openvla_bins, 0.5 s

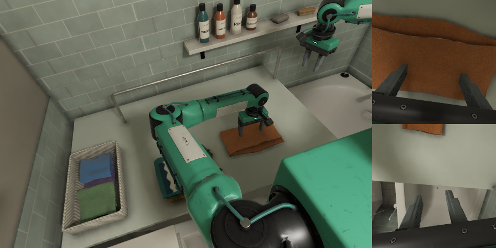R 492 -231 842, 13 65 75, -52 -60 61, 39. L 291 31 961, 13 66 74, -96 26 -7, 88. Base. Camera 820, -13 -66 -74

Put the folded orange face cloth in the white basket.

128 128 128 128 128 128 90 132 140 143 127 128 128 203 128 128 128
